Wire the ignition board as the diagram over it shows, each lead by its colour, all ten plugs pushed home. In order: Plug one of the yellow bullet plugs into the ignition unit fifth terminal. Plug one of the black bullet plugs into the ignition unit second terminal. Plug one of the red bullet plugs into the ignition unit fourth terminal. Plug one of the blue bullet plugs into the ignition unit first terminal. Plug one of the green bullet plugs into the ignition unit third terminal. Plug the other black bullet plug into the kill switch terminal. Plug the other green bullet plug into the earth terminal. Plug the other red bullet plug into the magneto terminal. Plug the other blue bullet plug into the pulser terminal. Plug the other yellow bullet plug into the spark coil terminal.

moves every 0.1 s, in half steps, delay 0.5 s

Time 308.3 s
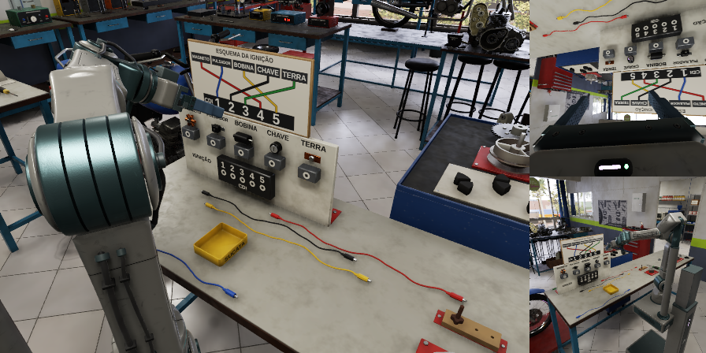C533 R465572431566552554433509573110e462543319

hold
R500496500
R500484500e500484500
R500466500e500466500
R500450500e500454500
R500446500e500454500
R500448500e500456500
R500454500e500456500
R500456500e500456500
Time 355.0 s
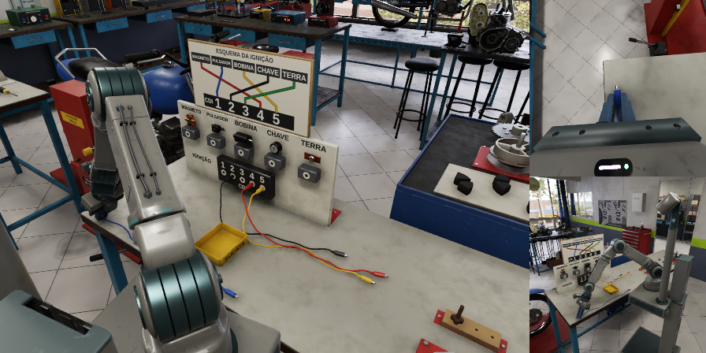C533 R366677469461588526555500583011e429558412

R500494500
R501484502
R503462503500504500500
R512444505500510500500
R525432507500520500500
R540430512500526500500
R554438518500534500500
R566450523500538500500
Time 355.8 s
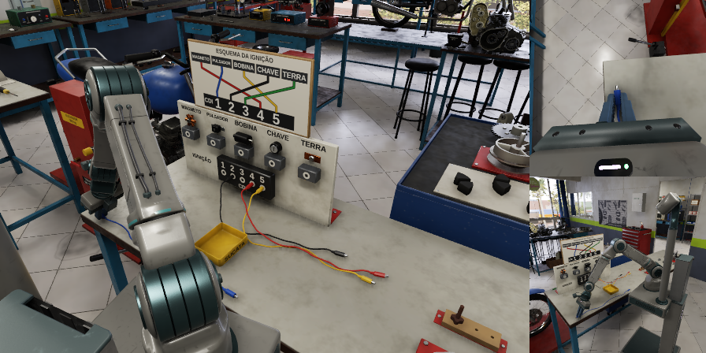C533 R366674469461589526556500583011e429556410

R572462523500540500500
R576468526502540499500
R580476527502540499500
R582484526500540500500
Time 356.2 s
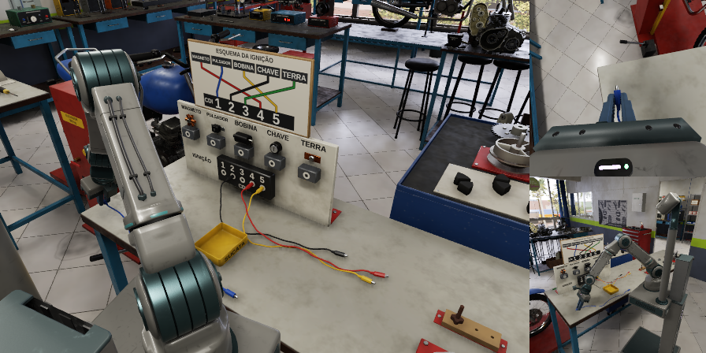C533 R372662471465588531567500574011e429549404

R586492525499540498500
R586496527499540498500
R586498527500540500500
R588500526500542500500
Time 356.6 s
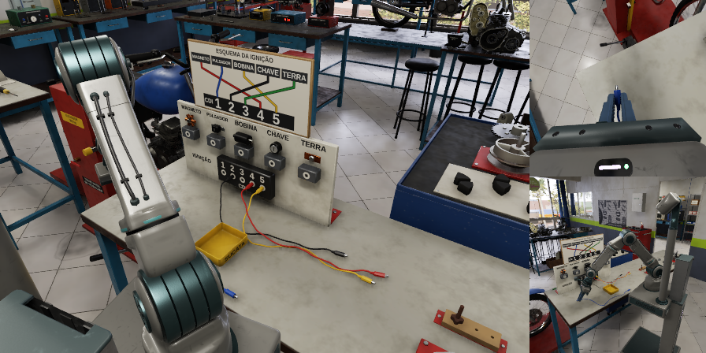C533 R386654476475588540585500553011e429542396

R590500524500542500500
R585500523501542497500
R588500524501540497500
R586500525500540500500
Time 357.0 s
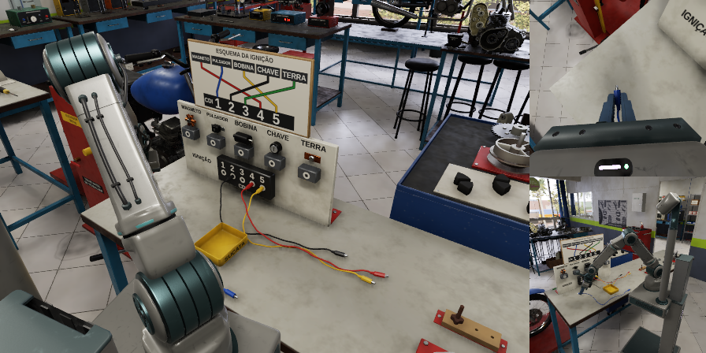C533 R405652482489588545597500524011e427541392

R588500524500540500500
R587502523500542500500e474530517
R581506522502540499500
R575510524502536499500
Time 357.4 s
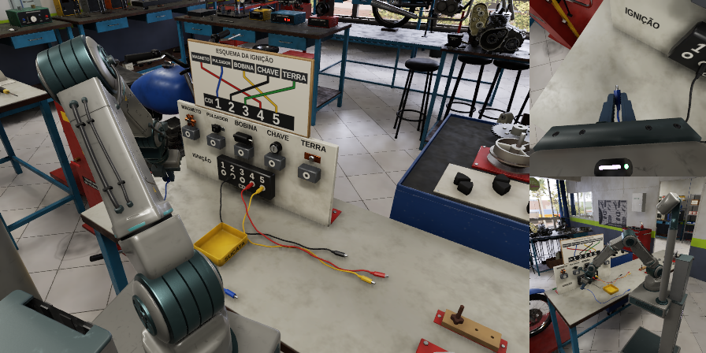C533 R421652486501588547600500499011e424542393

R565514525500532500500
R552520525500528500500
R533524525500522500500
R522526522499516498500
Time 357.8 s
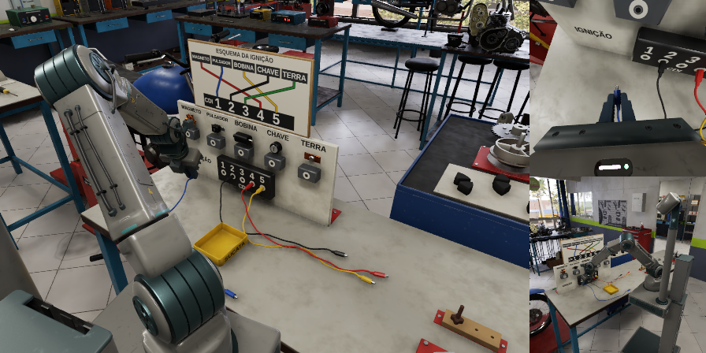C533 R438653491514589544596500470011e420547396

R516518516500512500500
R509512510502508499500
R504504505
R501502502500500500500
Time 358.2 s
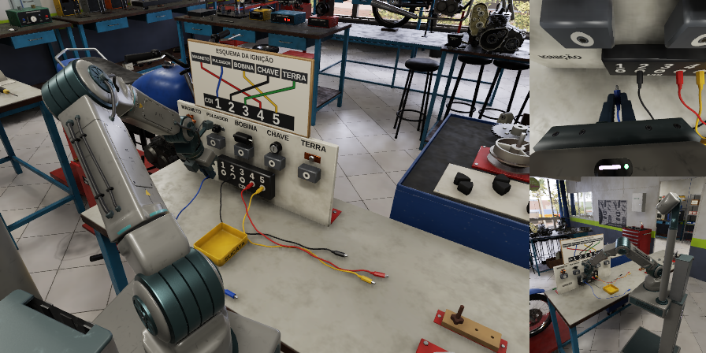C533 R450656496523588541587500450011e417554402

hold
hold
hold
R500500500
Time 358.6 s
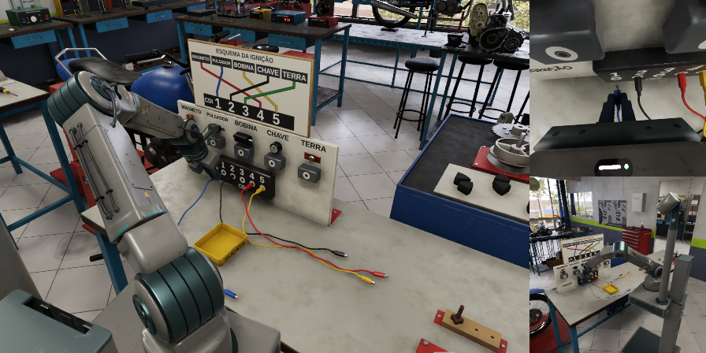C533 R453660499527588539583500444011e415561406

R507500508
R512500517
R517500522
R516500524
R516500522
